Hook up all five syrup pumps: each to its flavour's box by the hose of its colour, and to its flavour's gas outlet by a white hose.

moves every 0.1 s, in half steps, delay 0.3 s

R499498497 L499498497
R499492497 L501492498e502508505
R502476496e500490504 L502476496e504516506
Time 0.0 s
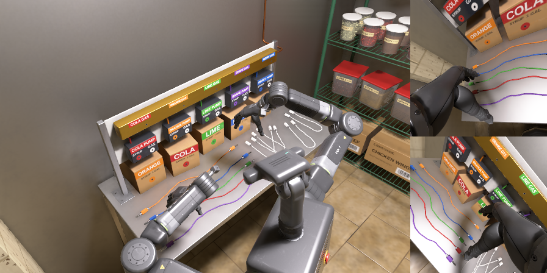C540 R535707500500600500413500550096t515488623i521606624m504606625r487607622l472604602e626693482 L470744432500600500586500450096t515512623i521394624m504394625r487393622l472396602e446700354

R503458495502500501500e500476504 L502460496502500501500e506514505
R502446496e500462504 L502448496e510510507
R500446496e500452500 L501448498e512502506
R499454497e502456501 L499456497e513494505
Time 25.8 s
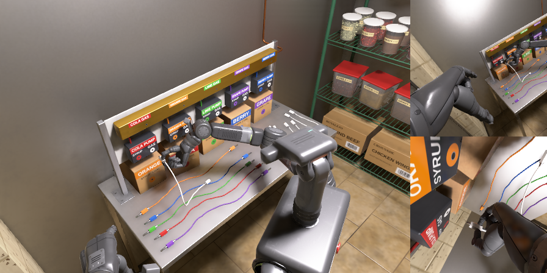C540 R442725475411504455502600505003t518534606i518558609m506545563r490543556l478541551e560716493 L445663341503588548544541420071t515512623i515395624m506457574r490460566l479461560e478689253

R499500502
R493498510498500499500t500504497i502491496
R486498518496500498500
R484496523496500495500
R484496523496500495500
R482494522496500495500
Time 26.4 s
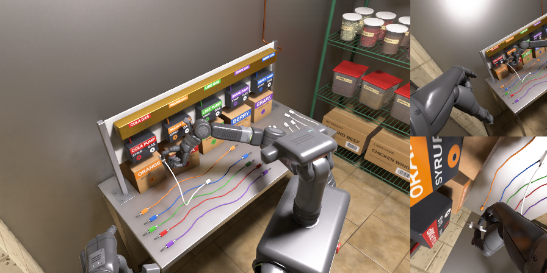C540 R442725476411504455502600504003t518534606i518558609m506545563r490543556l478541551e560716493 L445663341503588548544541420071t515512623i515395624m506457574r490460566l479461560e478689253

R483496520496500495500
R486496518496500498500
R490498515
R493498510
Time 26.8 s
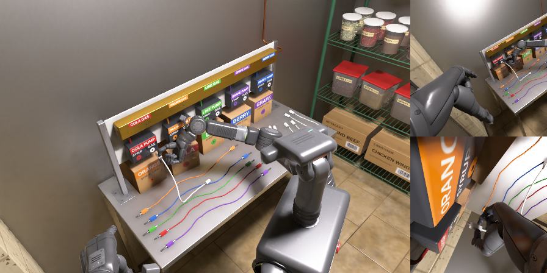C540 R438724481411505455505600501003t518533606i519558609m506545563r490543556l478541551e554715491 L445663341503588547544541420071t515512623i515395624m506457574r490460566l479461560e478689253

R495498509500500500500
R495498509
R495498509
R496498507
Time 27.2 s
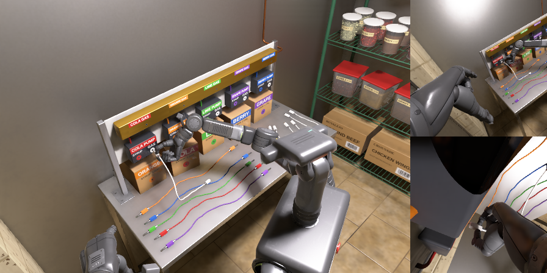C540 R435724484411505454506600500003t518533606i519558609m506545563r490543556l478541551e551714490 L445663341503588547544541420071t515512623i515395624m506457574r490460566l479461560e478689253

R496498507
hold
Rt501506496i501489494
Rt501507495i501488493
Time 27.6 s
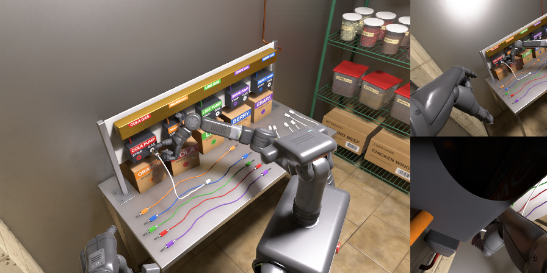C540 R434724485411506454506600500003t518533606i519558609m506545563r490543556l478541551e549714490 L445663341503588548544541420071t515512623i515395624m506457574r490460566l479461560e478689253

Rt502509495i503487493
Rt502510494i503486492
Rt502515491i504482489
R498500508t504523484i506476481r500500501
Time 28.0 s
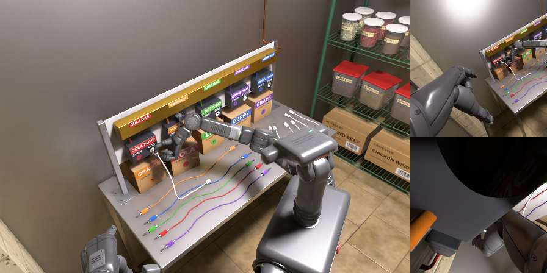C540 R433724485411506454506600499003t517534606i518558608m506545563r490543556l478541551e549714490 L445663340503588548544541420071t515512623i515395624m506457574r490460566l479461560e478689253

R496500512t504524483i506475480
R495496511t504525483i506474480
R494494512r500500499
R491494513t505524484
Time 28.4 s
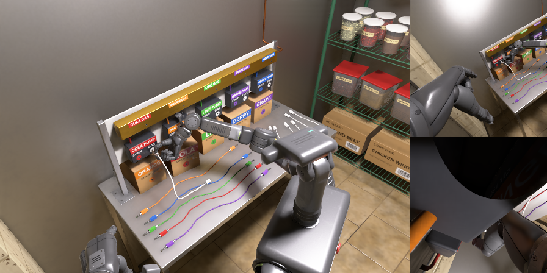C540 R433724485411506454507600499002t517534605i519557608m506545563r490543556l478541551e549714489 L445663340503588548544541420071t515512623i515395624m506457574r490460566l479461560e478689253

R490494515
hold
R493494514
hold
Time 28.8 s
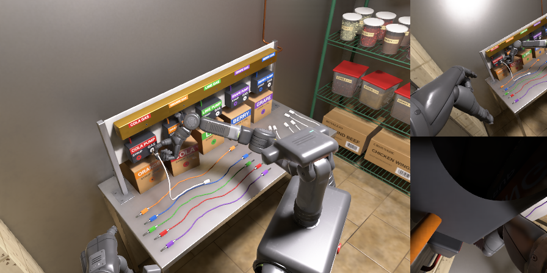C540 R433724486411506454507600499000t516536605i519557608m506545563r490543556l478541551e548714489 L445663340503588548544542420071t515512623i515395624m506457574r490460566l479461560e478689253

hold
R492492516
R488490519
R487490520i507472479
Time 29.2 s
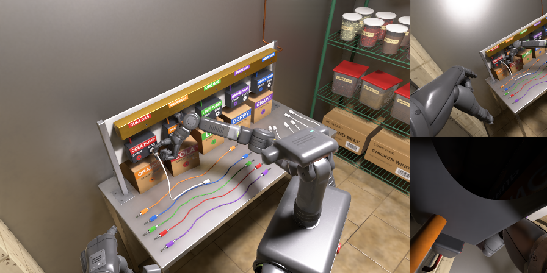C540 R432724486411506454507600499000t516536605i518558608m506545563r490543556l478541551e547713489 L445663340503588548544542420071t515512623i515395624m506457574r490460566l479461560e478689253

R488490523
hold
hold
R492492520
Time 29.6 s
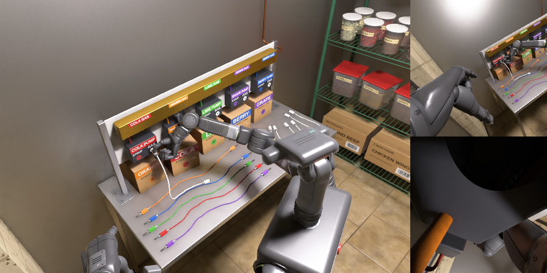C540 R432724486411506454507600499000t515537604i518558608m506545563r490543556l478541551e546713488 L445663340503588548544542420071t515512623i515395624m506457574r490460566l479461560e478689253

hold
hold
R493492523
R493490526
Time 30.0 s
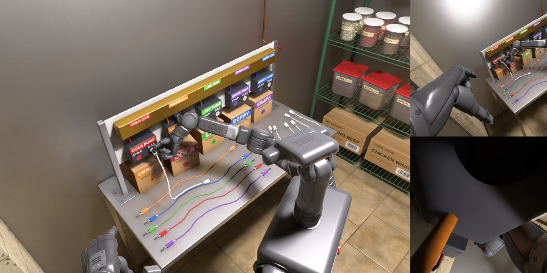C540 R431724486411506454507600499000t514537604i518558609m506545563r490543556l478541551e545713488 L445663340503588548544542420071t515512623i515395624m506457574r490460566l479461560e478689254

R493490528
R492490529
R493492526
Rt507520488i507470476
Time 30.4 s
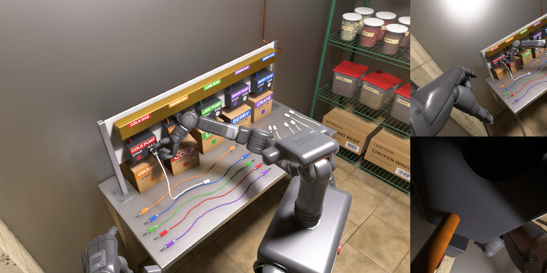C540 R431724487411506454507600499000t514538603i518559609m506545563r490543556l478541551e545713488 L445663340503588548544542420071t515512623i515395624m506457574r490460566l479461560e478689254

hold
hold
R494494520
R498496513
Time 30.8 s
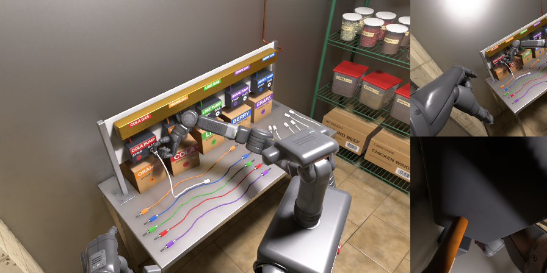C540 R431723488412506454507600499000t514539602i518560610m506545563r490543556l478541551e544712488 L445663340503588548544542420071t515512623i515395624m506457574r490460566l479461560e478689254

R504498506
R505500503
R507500499
hold
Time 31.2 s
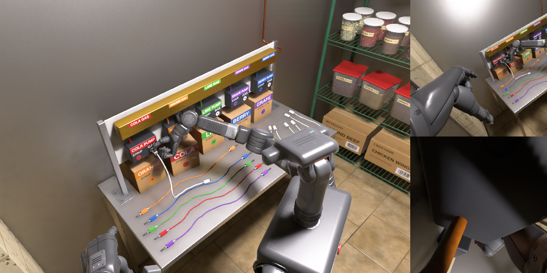C540 R431723488411506454507600499000t514539602i518560610m506545563r490543556l478541551e545712488 L445663340503588548544542420071t515512623i515395624m506457574r490460566l479461560e478689254

hold
hold
R506500501
R507500499
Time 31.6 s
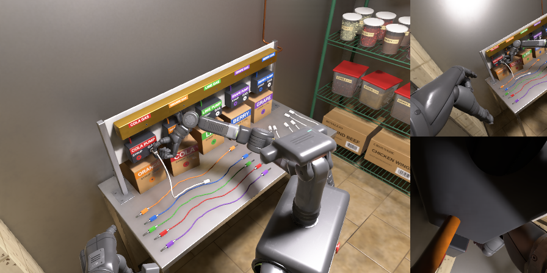C540 R431723487411505454506600499000t516538603i518559610m506545563r490543556l478541551e546713489 L444663341503588547544541420071t515512623i515395624m506457574r490460566l479461560e478689254

hold
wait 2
R503500499t502512494i503483490 L507504508496498495500t500495501i500510501
R502500501t499500500i500499500 L509514518491496491500t500489501i500515501
R500498500t500499500i500501500 L511532539485492486500t500489501i500515496
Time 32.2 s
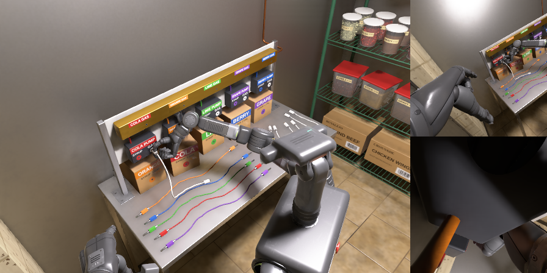C540 R431723487411505454506600499000t516538603i518559610m506545563r490543556l478541551e547713489 L444664341503588547544541420071t515512623i515395624m506457574r490460566l479461560e478689253

Rt501498500i500501499 L515550559481490484500t500489499i500513488
R507500499t501498500i500501499 L516564574480488483500t500490494i501512483e452506541
R515500501t500497500i500502499 L519568577481488484500t500488487i501510488e455506544
R527498500t500490503i499508498m500499504r500499504l500500502 L521568578483490485500t500489484i501510494
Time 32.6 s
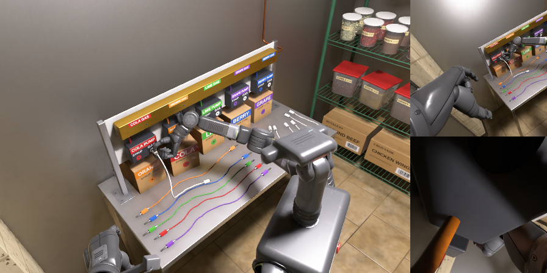C540 R432723487411505454506600500001t516537603i518561611m506545563r490543556l478541551e546713489 L446667344508590542549534419054t515502624i515410624m506457574r490460566l479461560e473691257

R534496500t500486503i499512497m500498507l500499503 L521570576483490485500t500490488i500503499
R541496494t500490503i499507499m500499508r500498507l501498506e541500517 L521570576483490485500t501489494i501505500
R544494489t500498500i499502499m500500506 L520570575483490485500t500494499i501507498m500500499r500500499l500500499
R546490485i500498500m500501504r500501503l500500503 L520570575485490486500t500500499i500502500m501500500r499500500l500501500
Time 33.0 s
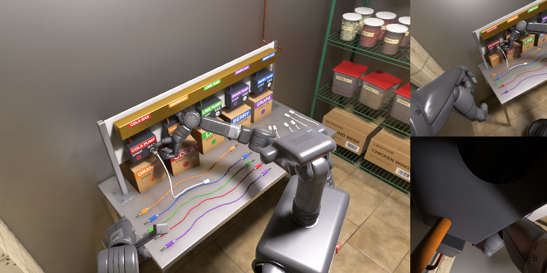C540 R434724487411506454507600499008t516532604i518564609m506544564r490543557l478541551e549714490 L449682359516594531558516420031t516487612i516425608m506457574r490460566l479461560e463692267

R548486486t500502500r500500502l500500502 L521572576486490488500t501499499m501500500r500500501
R547476497505496503500i500499500m500500502r500500502l500500502 L522568575488492496500i500498501m500500501r500500501
R546464508511492505500 L523570577490494506500t501497500l501500500
R539462516517486506500r500499501 L522570575492494512500t500496499i501505498m499500500r500500499
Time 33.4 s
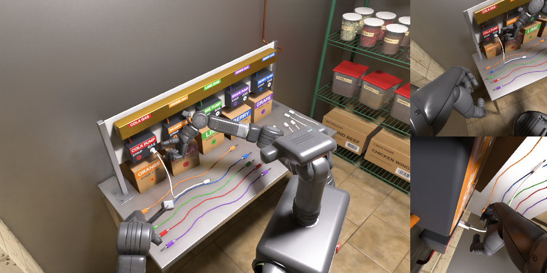C540 R441723486411506455507600500020t516523606i517571608m506543572r490541563l479539557e558714493 L453695373524595522564501423019t516478607i517432607m506457574r490460566l478461559e453696281

R532464516524482510500r500499501 L523570573493494514500t501487496i502513494m500500497r500500497l501499498
R528464516528480512500 L522570572493494514500t500500501i500499500m500500499r500499500l500499500
R528462516529480513500 L522570575491494513500m500500501r500500501l500500501
R528460516530478511500 L522572575491492513500e492518595
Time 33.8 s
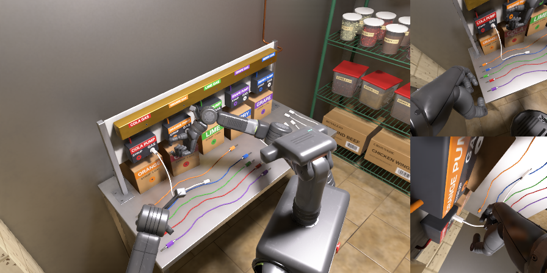C540 R451717487413506451503600507018t516524607i517570608m506543574r490541565l478539559e566712495 L457713391523596514569494428017t517476606i517431607m506457575r490460566l479461560e447700297

R528464515530478511500 L523568573492492516500
R528462515531478514500 L522564567492494516500t500501500
R530462511531478514500 L519558559490494515500
R528464507529480513500 L515540541494494512500
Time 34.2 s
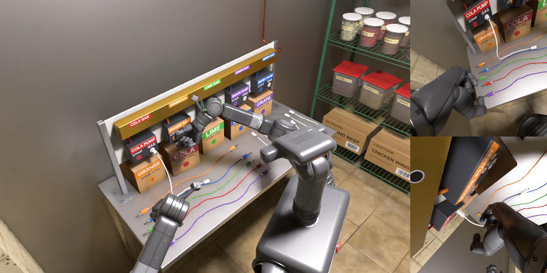C540 R457710490421511440493596527018t516524607i517570608m506543574r490540566l478539559e570709497 L461728407514599508572496431017t517475607i517431607m506457574r490460566l479461560e444705316

R529462506530480511500 L510524525495496511500
R530462502532478512500 L504508509
R531462500531478514500
R531466500529480513500
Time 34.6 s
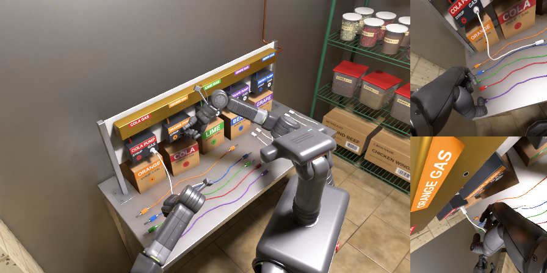C540 R463704493429517432480588543018t516524607i517570608m506543574r490540566l478539559e573706498 L465739419504600502575499434018t517476607i517430607m506457574r490460566l479461560e445708333

R532464499529480513500
R535464498530478511500e526482502
R536464496532478512500
R536464496531478514500
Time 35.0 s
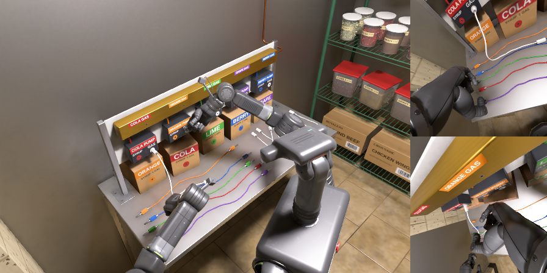C540 R470697494438528426463572558018t516524607i517570608m506543574r490540566l478539559e577704498 L465741421500600501576500435018t517476607i517430607m506457574r490460566l479461560e446708336

R536466491529478513500
R539464491529478513500
R539466489530480511500
R539466489530480511500
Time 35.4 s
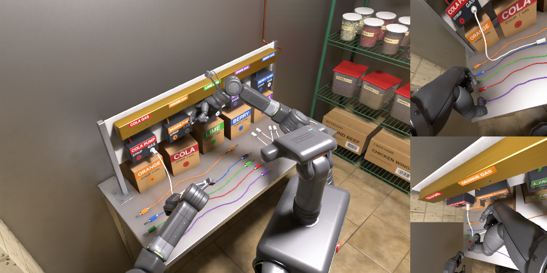C540 R477691494446538425449556565018t516524607i517570608m506543574r490540566l478539559e582701499 L465741421500600501576500435018t517476607i517430607m506457574r490460566l479461560e446708336

R539466486529478513500
R540466483531478514500
R541468481531478514500
R543466482530478511500
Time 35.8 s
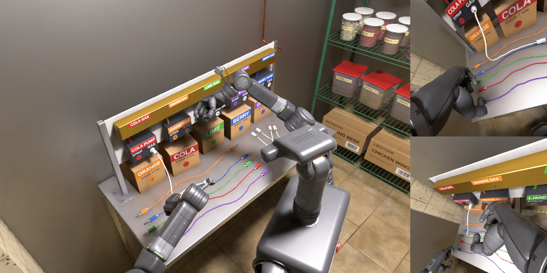C540 R486684492454551427434534566018t516524607i517570608m506543574r490540566l478539559e587698499 L465741421500600501576500435018t517476607i517430607m506457574r490460566l479461560e446708336

R543468482530478511500
R544468480529480513500
R544470475529478513500
R544470475529478513500
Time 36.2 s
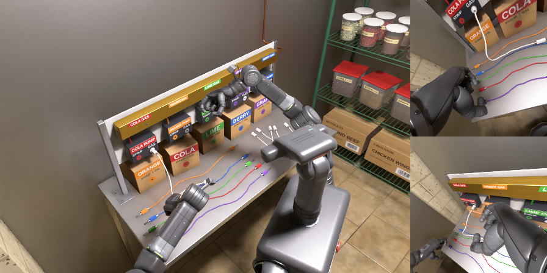C540 R495678490460563433421513560018t516524607i517570608m506543574r490540566l478539559e593697498 L465741421500600501576500435018t517476607i517430607m506457574r490460566l479461560e446708336

R544470475531478514500
R544472475530478511500
R545472474530478511500
R544474471529478513500
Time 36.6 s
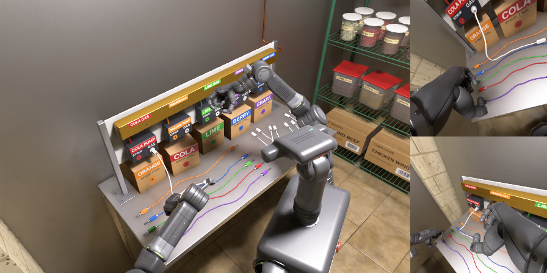C540 R504672486463573443412493548018t516524607i517570608m506543574r490540566l478539559e599695497 L465741421500600501576500435018t517476607i517430607m506457574r490460566l479461560e446708336

R541476472529480513500
R539476473529480513500
R536478474530478511500
R530484477529480510500
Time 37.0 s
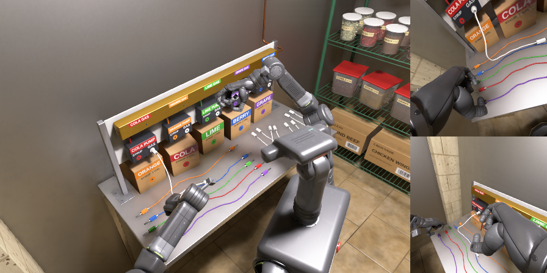C540 R514667482464581454408476530018t516524607i517570608m506543574r490540566l478539559e605693496 L465741421500600501576500435018t517476607i517430607m506457574r490460566l479461560e446708336

R523488481526482511500
R515492488519486507500
R509494491513490505500
hold
